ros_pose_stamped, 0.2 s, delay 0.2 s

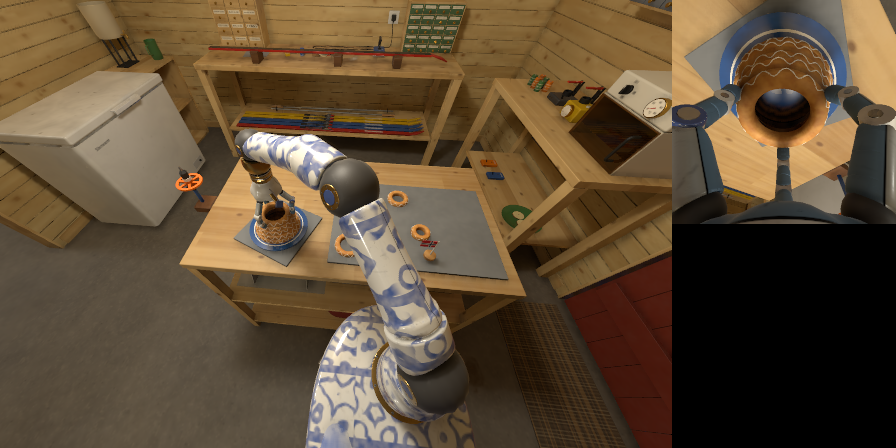R 476 412 957, 0 0 -100, -20 98 0, 101, tips 0 -61 147, 50 28 147, -50 28 147. Base. Head 6 53. Camera 14 158 1527, 60 6 -80, 10 -100 0
pose: {position: {x: 0.4759, y: 0.4119, z: 0.9566}, orientation: {x: 0.103, y: -0.995, z: 0.000, w: 0.002}}
gripper: {position: 0.1011}
thumb: {thumb_x: 0.0000, thumb_y: -0.0606, thumb_z: 0.1472}
index: {index_x: 0.0505, index_y: 0.0285, index_z: 0.1468}
middle: {middle_x: -0.0500, middle_y: 0.0276, middle_z: 0.1471}
base: {forward: 0.0000, left: 0.0000, turn_left: 0.000}
head: {pan: 0.097, tilt: 0.921}

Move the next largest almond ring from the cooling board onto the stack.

pose: {position: {x: 0.4756, y: 0.4116, z: 0.9592}, orientation: {x: 0.103, y: -0.995, z: 0.000, w: 0.003}}
gripper: {position: 0.1106}
thumb: {thumb_x: 0.0000, thumb_y: -0.0660, thumb_z: 0.1472}
index: {index_x: 0.0555, index_y: 0.0317, index_z: 0.1470}
middle: {middle_x: -0.0553, middle_y: 0.0307, middle_z: 0.1473}
base: {forward: 0.0000, left: 0.0001, turn_left: 0.000}
head: {pan: 0.096, tilt: 0.921}
